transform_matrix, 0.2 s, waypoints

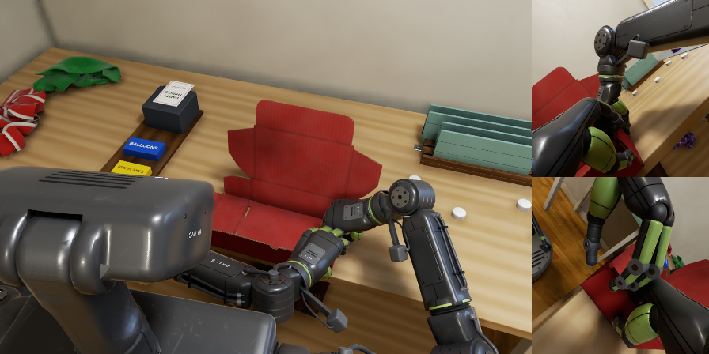R 464 -205 831, 22 7 -97, -8 100 5, 2, tips 16 38 122, 20 57 125, 4 54 125, -12 52 121, -28 53 110. L 382 -201 874, 46 -20 -86, -79 35 -51, 37, tips 15 -22 124, 21 -71 125, 4 -76 127, -13 -72 121, -28 -74 109. Base. Camera -136 -185 1618, 69 16 -71, 20 -98 -2
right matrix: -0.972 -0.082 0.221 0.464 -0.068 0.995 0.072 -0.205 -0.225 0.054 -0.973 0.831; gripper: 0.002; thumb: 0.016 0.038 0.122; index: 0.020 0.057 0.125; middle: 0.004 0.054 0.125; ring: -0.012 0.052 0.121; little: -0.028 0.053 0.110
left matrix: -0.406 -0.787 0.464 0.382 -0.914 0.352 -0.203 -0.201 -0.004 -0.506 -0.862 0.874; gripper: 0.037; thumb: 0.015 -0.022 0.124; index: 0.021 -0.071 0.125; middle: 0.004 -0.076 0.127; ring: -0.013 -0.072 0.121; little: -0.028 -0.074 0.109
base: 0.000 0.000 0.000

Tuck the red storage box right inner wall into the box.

right matrix: -0.975 -0.080 0.205 0.464 -0.068 0.996 0.066 -0.207 -0.210 0.050 -0.976 0.823; gripper: 0.000; thumb: 0.021 0.073 0.102; index: 0.020 0.034 0.114; middle: 0.005 0.041 0.118; ring: -0.012 0.047 0.119
left matrix: -0.398 -0.811 0.429 0.385 -0.917 0.352 -0.184 -0.198 -0.002 -0.467 -0.884 0.876; gripper: 0.020; thumb: 0.015 -0.023 0.125; middle: 0.004 -0.057 0.124; ring: -0.013 -0.073 0.122; little: -0.028 -0.075 0.109
